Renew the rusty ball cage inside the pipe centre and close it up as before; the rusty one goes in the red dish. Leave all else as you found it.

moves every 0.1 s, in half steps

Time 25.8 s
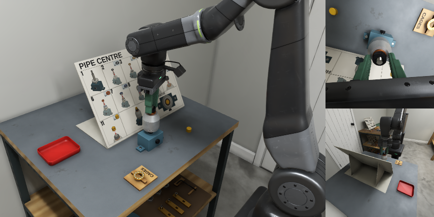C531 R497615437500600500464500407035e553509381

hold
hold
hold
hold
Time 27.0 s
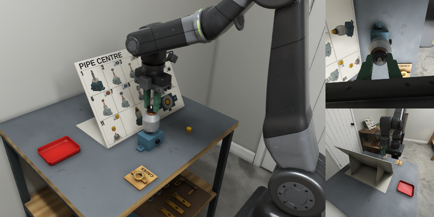C531 R497615438500600500585500447027e554509381

R502496496500388500500
R502496496500386500500
R502496496500386500500
R502496496500388500500
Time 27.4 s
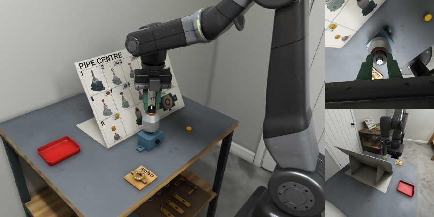C531 R497615438500600500596500528027e554509381

R502496496500388500500
R504496496500388500500
R504496496500388500500
R504496496500388498500
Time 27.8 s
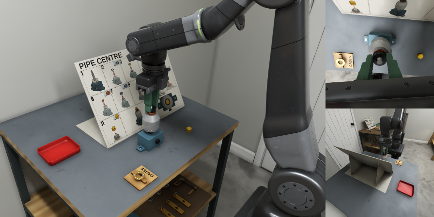C531 R497615438499600500544500590027e554509380

R504496498500386498500
R504496498500386498500
R504496498500388498500
R504496498500388500500
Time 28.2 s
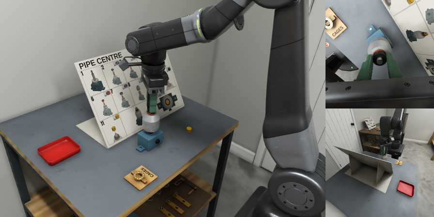C531 R497615437500600500463500593027e554509381

R504496498500388500500
R504496498500388500500
R504496498502388500500
R504496498502388500500
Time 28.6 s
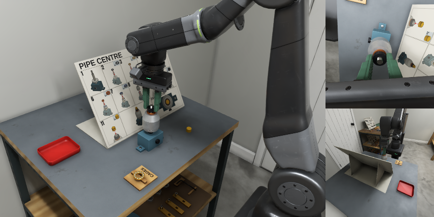C531 R497615437500600500406500535027e554509381

R504496500500386500500
R502496500500386500500
R502496500500388500500
R502496500500388500500
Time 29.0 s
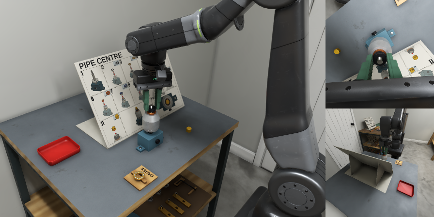C531 R497615437500600500411500454027e553509381

R502496500500412500500
R502496498500456500500
hold
hold
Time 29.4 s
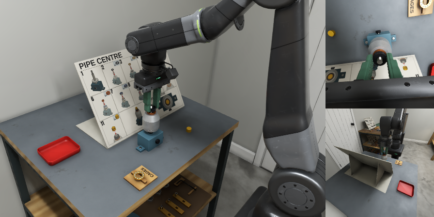C531 R497615437500600500429500429027e553509381

R502496498500500500510
R502496498500500500509
hold
hold
hold
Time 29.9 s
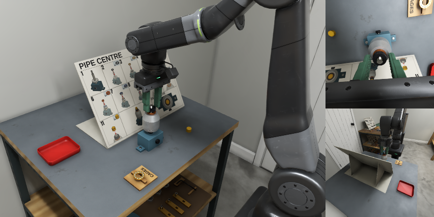C531 R497614437500600500429500429036e554509381

hold
R502500500500508500500
R502500500500546500500
R502500500500588500500
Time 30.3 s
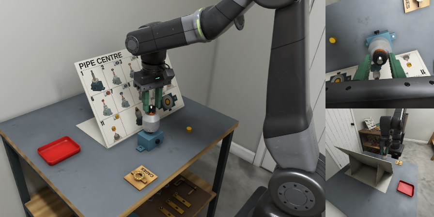C531 R497615437500600500415500448036e553509381

R502498500500608500500
R502498498502612500500
R500498498502614500500
R500500498500614500500
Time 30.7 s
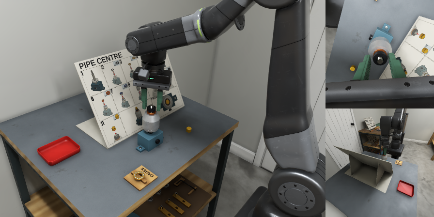C531 R497615437500600500404500528036e554509380

R502500500500612500500
R502500500500612500500
R502498498500612500500
R502498498500612500500
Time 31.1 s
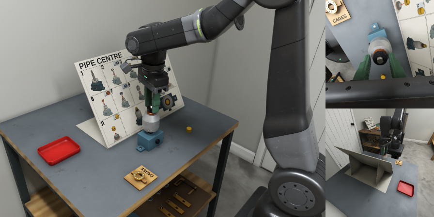C531 R497615437500600500456500590036e553509381

R502498500500612500500
R502500500500612500500
R502500498500612500500
R500500498500612500500
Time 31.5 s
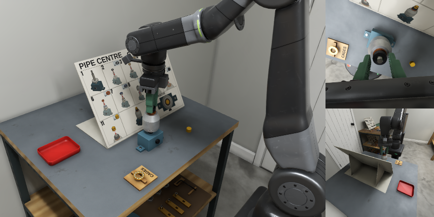C531 R497615437500600500537500593036e554509381

R500498500500614500500
R502498500500614500500
R502498498500612500500
R502500498500612500500
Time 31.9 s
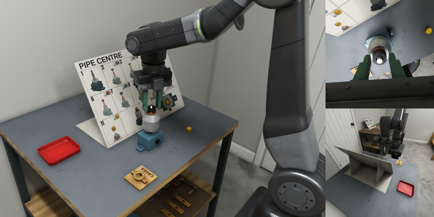C531 R497615437500600500594500534036e553509381

R502500498500612500500
R502500500500612500500
R502498500500612500500
R502498500500612500500
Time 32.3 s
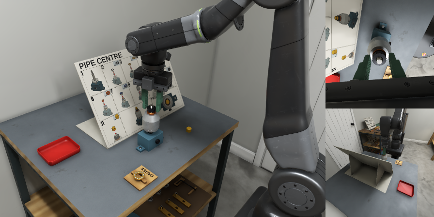C531 R497615437500600499588499453036e553509381

R502498498502612500500
R500500498502612500500
R500500498500612502500
R502500500500614502500
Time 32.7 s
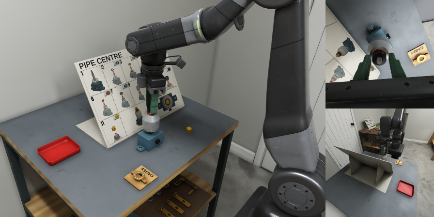C531 R497615437500600500524500403036e553509381

R502498500500614500500
R502498498500604500500
R502498498500566500500
hold
